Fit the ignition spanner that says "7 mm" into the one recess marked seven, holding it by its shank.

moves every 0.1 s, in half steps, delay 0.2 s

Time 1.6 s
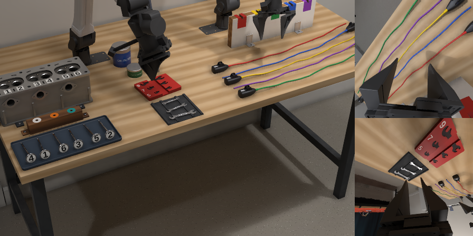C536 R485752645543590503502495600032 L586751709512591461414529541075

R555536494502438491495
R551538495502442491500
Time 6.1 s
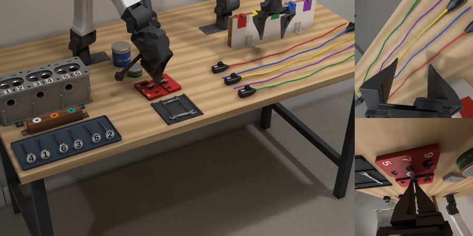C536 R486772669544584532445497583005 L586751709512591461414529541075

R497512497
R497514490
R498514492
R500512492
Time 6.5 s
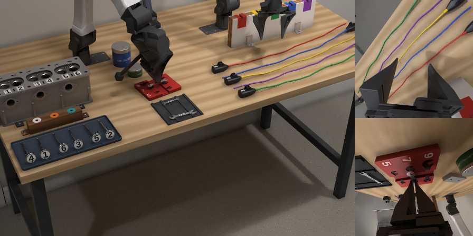C536 R486772669544584531445497584005 L586751709512591461414529541075

R500508494498500501500
hold
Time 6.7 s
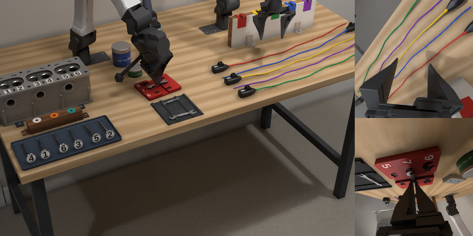C536 R486773669543584532445496583005 L586751709512591461414529541075

R500506494
hold
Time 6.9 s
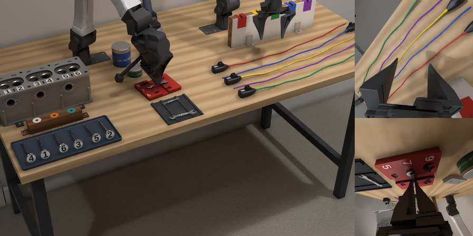C536 R486773669543584532445497583005 L586751709512591461414529541075

hold
R503506497
R504506499500500500500
R501510498501502502500
R500514500503502503500
R498516501
R501516502503500503500
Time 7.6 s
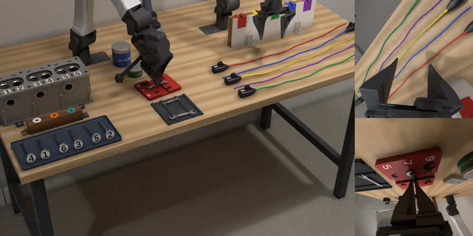C536 R486773669543584532445496583005 L586751709512591461414529541075

R500514500
hold
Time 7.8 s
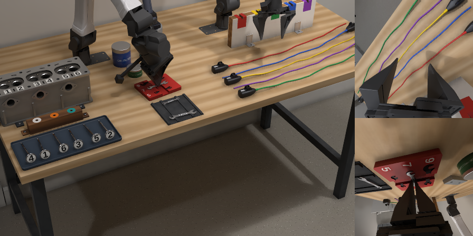C536 R486774669542585533445495584005 L586751709512591461414529541075

R501510502
hold
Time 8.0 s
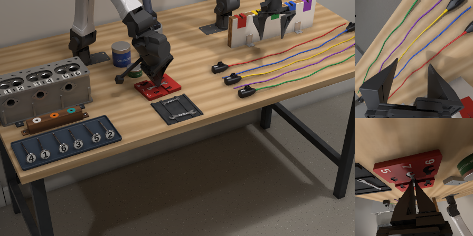C536 R486775669542585533445494584005 L586751709512591461414529541075

hold
R500510500501500502511
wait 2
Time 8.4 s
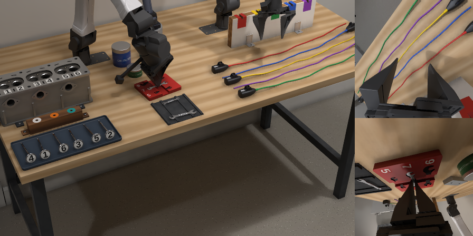C536 R486775669542585533445494583005 L586751709512591461414529541075

hold
R499498498
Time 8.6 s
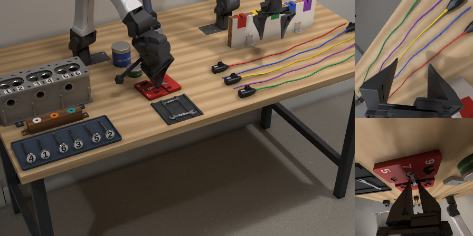C536 R486775669542585533445494583016 L586751709512591461414529541075

R501476496498502499500
R500446494498500494525
R500414492
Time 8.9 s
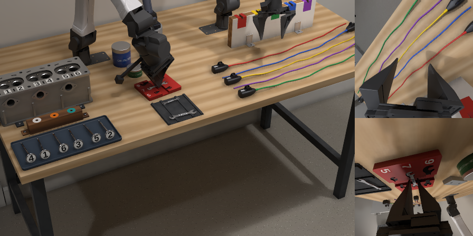C536 R485774669542585533445494584016 L586751709512591461414529541075

R498400488500500492537
R494406487499500490500
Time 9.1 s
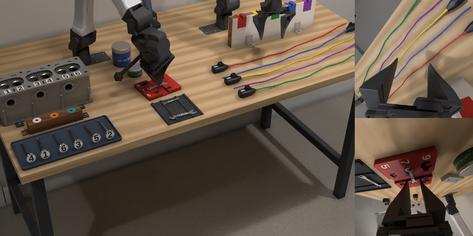C536 R485770669542584534445494583038 L586751709512591461414529541075

R488426489500500492512
R488446493
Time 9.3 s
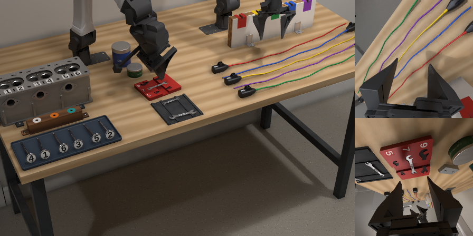C536 R485761668543584534445495584064 L586751709512591461414529541075

R493462496501500496500
R497472497
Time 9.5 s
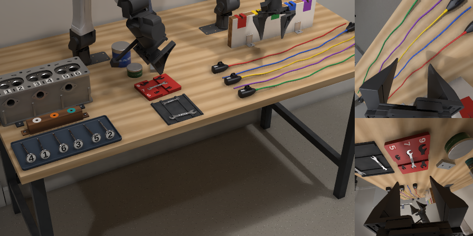C536 R483756667544583534445495584075 L586751709512591461414529541075

hold
R501482498
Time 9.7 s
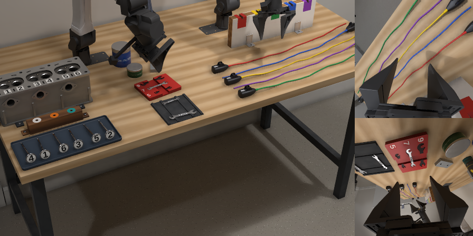C536 R482754667544583534445494584075 L586751709512591461414529541075

hold
hold
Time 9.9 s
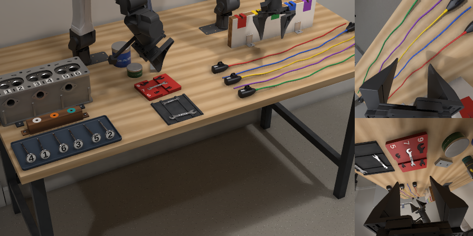C536 R482753666544583534446494584075 L586751709512591461414529541075

hold
hold
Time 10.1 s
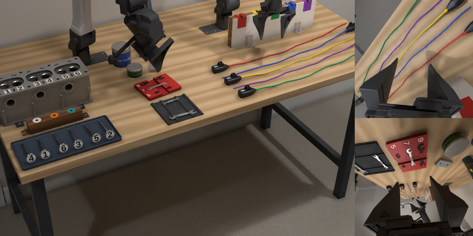C536 R482753666544583534446495584075 L586751709512591461414529541075

hold
hold
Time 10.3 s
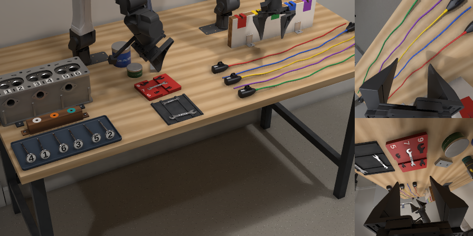C536 R482753666544583534446495584075 L586751709512591461414529541075

hold
hold
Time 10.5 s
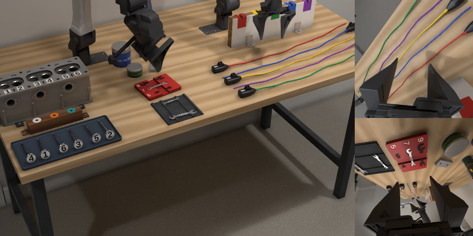C536 R482753666544583534446495584075 L586751709512591461414529541075

hold
hold
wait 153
done
